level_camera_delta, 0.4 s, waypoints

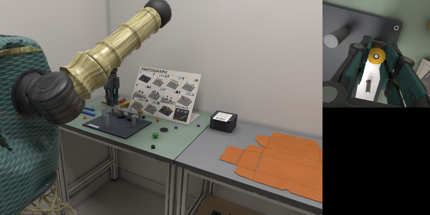R -276 471 1367, 0 100 0, 56 0 83, 24. Base. Camera 563, 1 34 94, 100 -3 0

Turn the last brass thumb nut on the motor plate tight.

R498500500500597499476 B500500500
